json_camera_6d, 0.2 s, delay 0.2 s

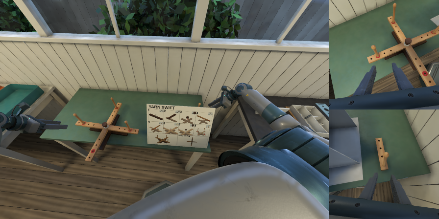R 344 -17 886, -47 39 79, 39 -72 58, 40. L -613 92 685, 21 18 96, 91 33 -26, 50. Base. Head -24 51. Camera 804, 0 -62 -78
{"right": {"position": [0.344, -0.017, 0.886], "rotation": [-0.795, -0.578, -0.185, 0.387, -0.717, 0.580], "gripper": 0.040}, "left": {"position": [-0.613, 0.092, 0.685], "rotation": [0.361, -0.927, 0.099, 0.909, 0.326, -0.261], "gripper": 0.050}, "base": [0.000, 0.000, 0.000], "head": [-0.418, 0.894]}

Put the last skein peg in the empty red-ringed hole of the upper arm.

{"right": {"position": [0.338, -0.010, 0.899], "rotation": [-0.809, -0.555, -0.194, 0.359, -0.728, 0.584], "gripper": 0.040}, "left": {"position": [-0.614, 0.093, 0.684], "rotation": [0.361, -0.927, 0.098, 0.908, 0.326, -0.262], "gripper": 0.050}, "base": [0.000, 0.000, 0.000], "head": [-0.417, 0.894]}
